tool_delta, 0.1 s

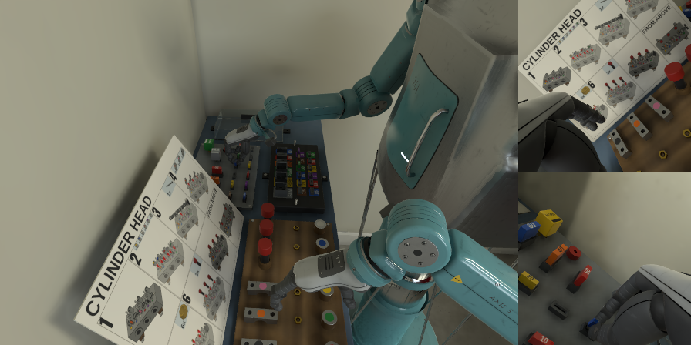R -74 621 797, -9 100 2, -98 -10 18, 0, tips 15 40 124, 16 56 125, 7 43 71. L 90 500 266, 3 100 0, 100 -3 -8, 96, tips 15 12 123, 21 -106 124, 4 -106 125. Base. Camera 647, 0 64 77, 100 0 0

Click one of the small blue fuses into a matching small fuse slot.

R500501494500500500500t501508498i501493498m500500498 L500500500
